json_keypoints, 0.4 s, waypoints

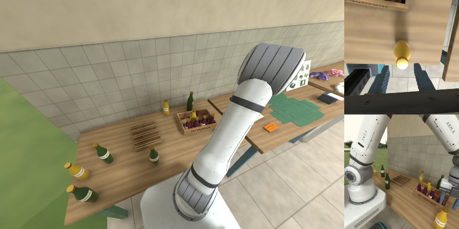R 286 -434 203, 0 0 -100, 11 -99 0, 46. Base. Camera -2 119 769, 65 -27 -71, -39 -92 0
{"arm": {"points": [285.6, -433.9, 322.8, 282.5, -401.1, 202.8, 289.4, -466.4, 202.8]}, "base": [0.0, 0.0, 0.000]}

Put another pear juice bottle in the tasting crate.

{"arm": {"points": [286.8, -435.1, 277.3, 283.6, -402.3, 157.3, 290.5, -467.6, 157.2]}}
